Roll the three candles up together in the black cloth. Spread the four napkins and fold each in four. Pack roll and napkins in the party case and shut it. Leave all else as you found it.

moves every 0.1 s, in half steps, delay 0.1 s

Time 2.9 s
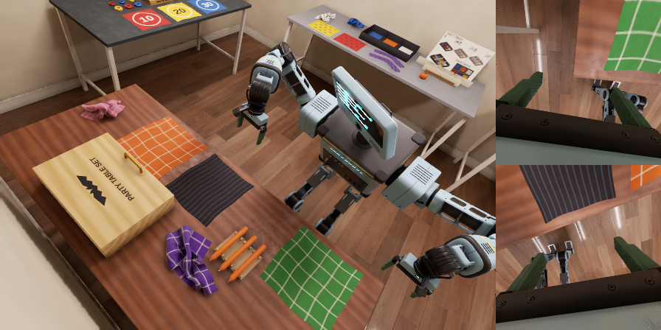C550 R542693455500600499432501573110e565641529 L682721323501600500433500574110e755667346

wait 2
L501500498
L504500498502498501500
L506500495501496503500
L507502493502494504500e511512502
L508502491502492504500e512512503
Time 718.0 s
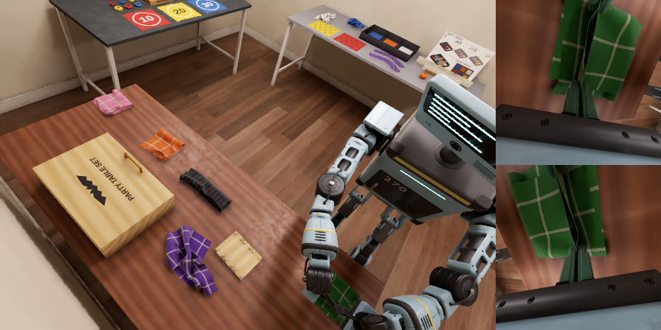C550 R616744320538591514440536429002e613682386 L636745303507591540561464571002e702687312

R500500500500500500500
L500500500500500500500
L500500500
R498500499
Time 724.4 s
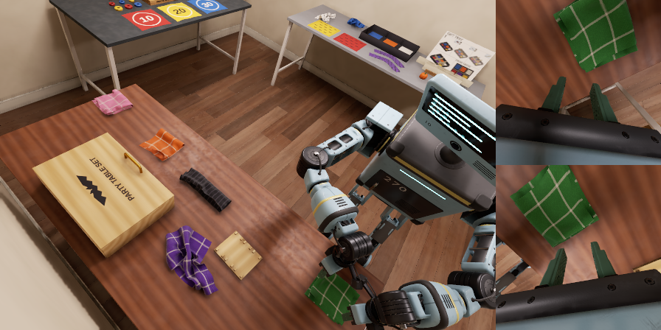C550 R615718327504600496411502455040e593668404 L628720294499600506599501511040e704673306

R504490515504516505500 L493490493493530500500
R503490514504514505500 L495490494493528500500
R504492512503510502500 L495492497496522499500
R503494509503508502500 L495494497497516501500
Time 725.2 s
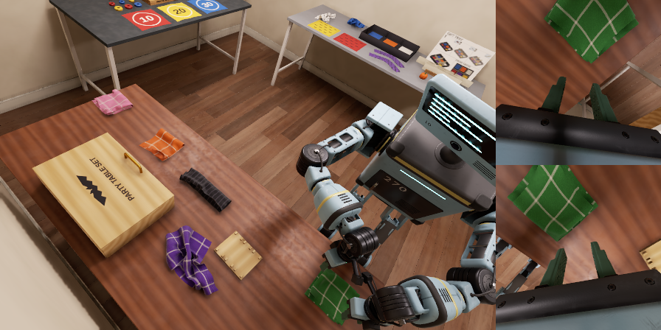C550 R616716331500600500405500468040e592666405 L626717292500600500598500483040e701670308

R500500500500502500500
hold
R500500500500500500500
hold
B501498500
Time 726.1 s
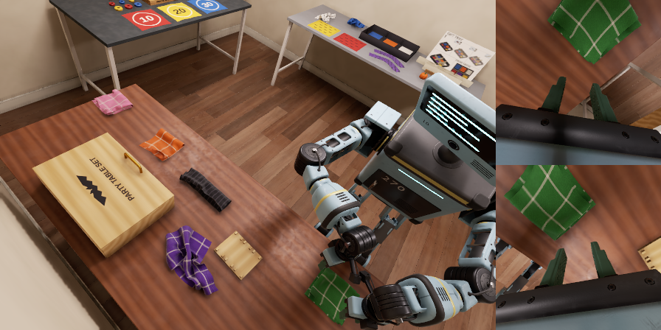C550 R613716332500600500405500468040e589666405 L623717293500600500598500483040e698670309

B509482500
B510479500
B512477500
B513474500
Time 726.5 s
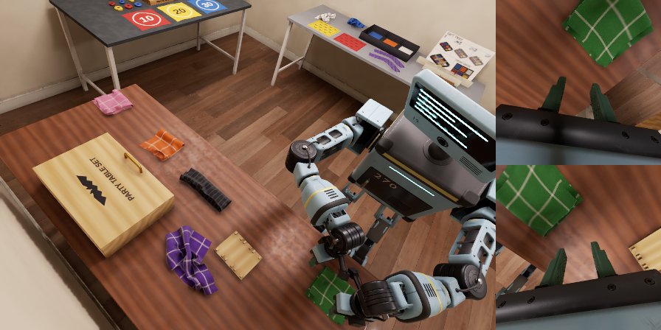C550 R604716334500600500405500468040e579666408 L613717295500600500598500483040e688670311

B514471500
B516469501
B517467501
B518466500
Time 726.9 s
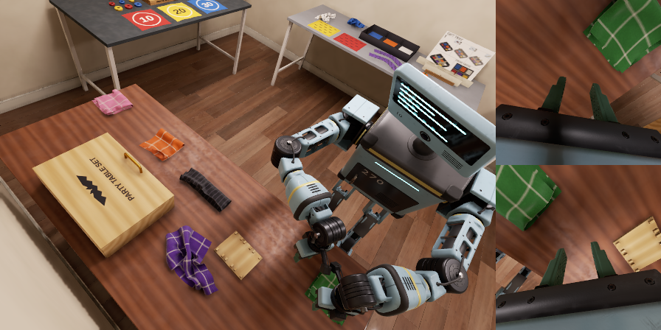C550 R589716337500600500405500468040e565666411 L599717298500600500599500483040e674670315

B518464500
B518463500
L500500500 B519461500
B520461500
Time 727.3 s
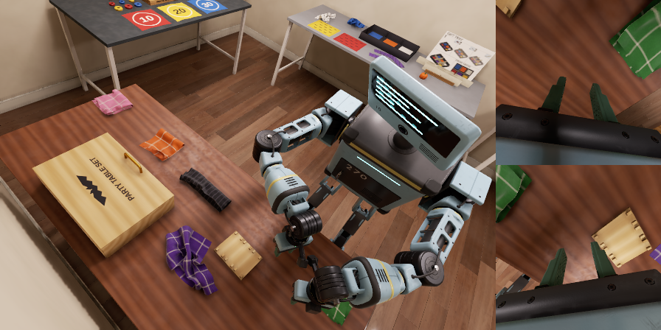C550 R572716342500600500405500468040e547666415 L581717303500600500599500483040e656670319

B520461500
B520461500
B520461500
B519462501
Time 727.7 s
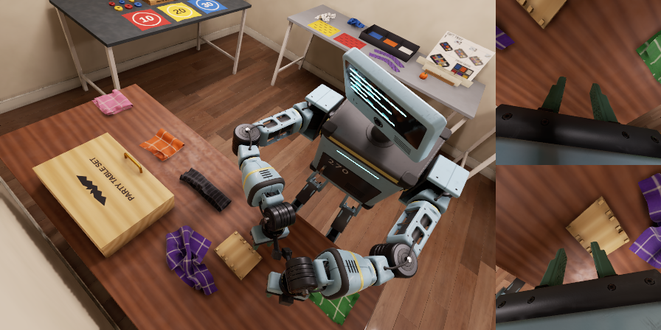C550 R553716346500600500405500468040e529666420 L563717307500600500599500483040e638670324

B519463501
B519463500
B518464500
B517466500
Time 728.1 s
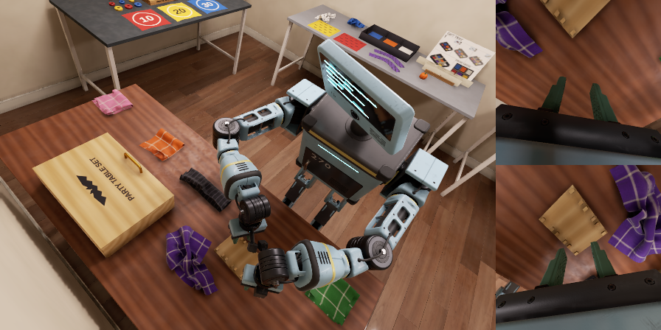C550 R538716350500600500405500468040e515666423 L547717310500600500599500483040e625670327

B516468500
B515470500
B514473500
B513475500
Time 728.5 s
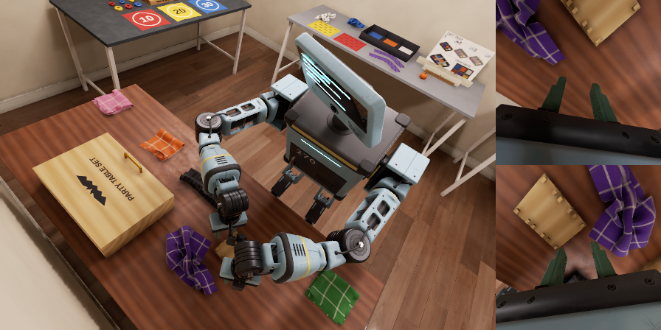C550 R523716353500600500405500468040e500666426 L533717314500600500599500483040e609670330

B511478500
B509481500
B508484500
B507487500
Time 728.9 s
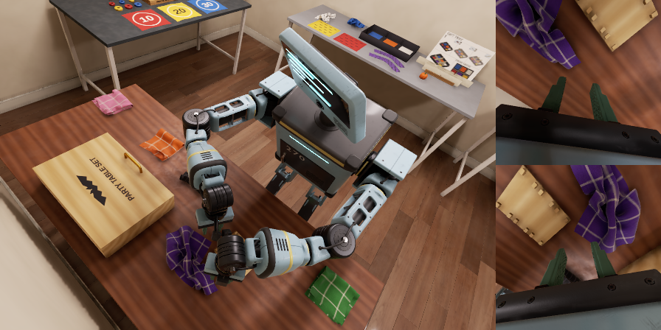C550 R512716356500600500405500468040e489666429 L522717317500600500599500483040e599670333

B505490500
B503493500
B502496500
hold
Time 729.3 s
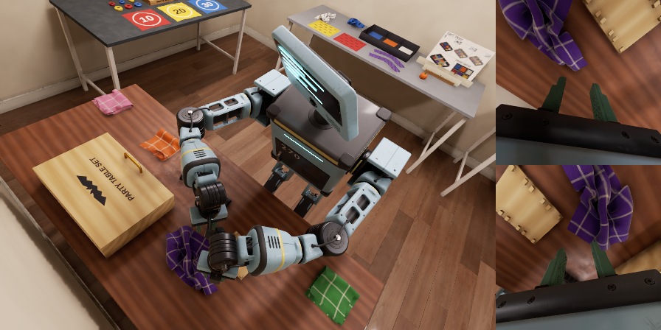C550 R508716357500600500405500468040e484666430 L518717318500600500599500483040e593670334

hold
hold
hold
hold
R500506500500500500497 L500504500500500500492
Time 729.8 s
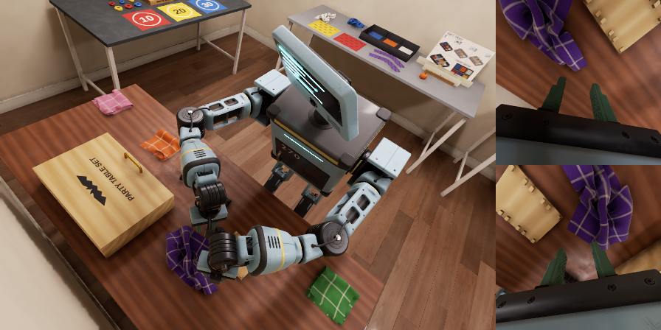C550 R508716357500600500405500468040e484666430 L518717318500600500599500483040e593670334

R500512500 L500510500
R500522500500502500500 L503518499500502500500
R500530500 L503524499
R502538501500502500500 L503530499500504500500
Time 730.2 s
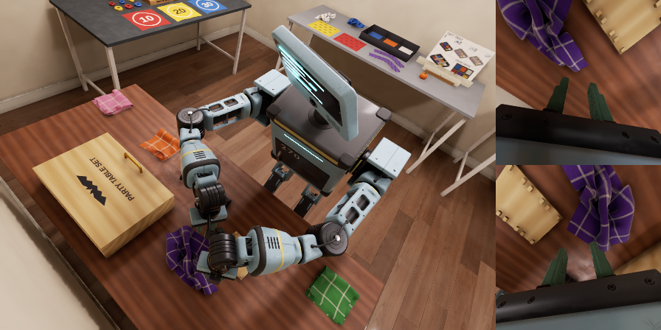C550 R508718357500600500405500468037e484667430 L518719318500600500598500482032e594671334

R502544501500504500500 L503534499
R500546500 L504536498500504500500
R500546500500502500500 L503536499
R500546500500502500500 L503536499500502500500
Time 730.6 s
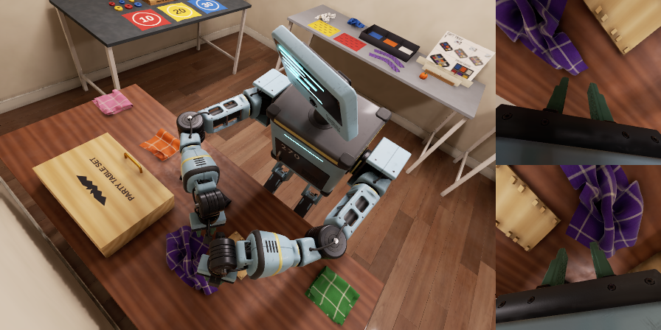C550 R508729357500600500404500471037e485673431 L519727317500600500598500479032e595676334

R502546501500504500500 L503534499500504500500
R502546501500504500500 L503536499
R502544501e504516498 L503534499500504500500
R500540500500502500500e504512498 L503532499
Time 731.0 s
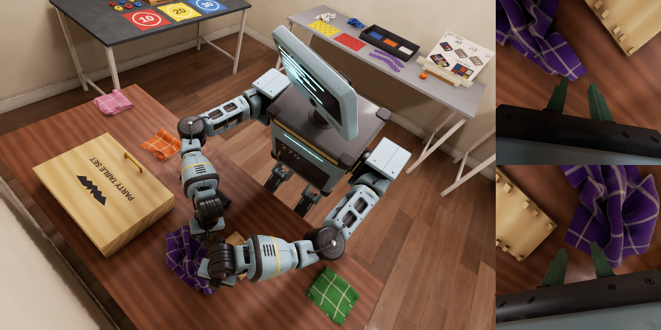C550 R509739357500600500404500473037e486678430 L520735317500600500597500477032e595680335

R500532500 L503526499500502500500
R501524498500502500500 L501518498
R502516501 L500512500500502500500
R500506500 L500506500
